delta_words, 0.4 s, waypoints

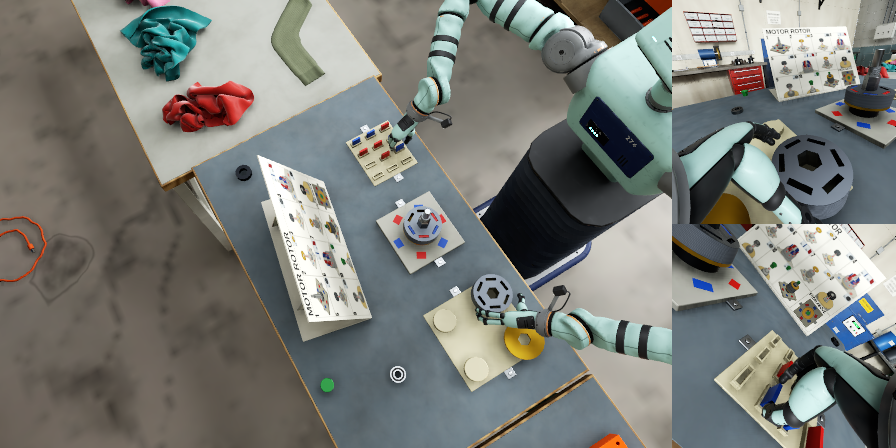R 139 1244 694, 0 100 0, -87 0 -50, 20, tips 13 17 104, 13 61 106, 6 36 63. L 369 1231 223, -22 77 60, 94 0 34, 81, tips 13 19 99, 18 -98 99, 3 -98 100. Base. Camera 1279, -4 94 34, 100 4 0

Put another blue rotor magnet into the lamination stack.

R down 2 close 20t500505500i500490500m500500500 L right 0t500500499i500500499m500500500 B500500500
